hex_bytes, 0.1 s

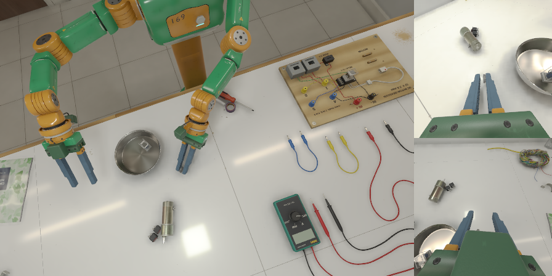R -395 615 108, 10 74 -67, -99 2 -13, 44. L -140 714 159, -35 66 -66, -88 -1 47, 12. Camera 724, -8 94 34, 100 9 0

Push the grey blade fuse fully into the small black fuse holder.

800800800800800800719800800800800800800FF6
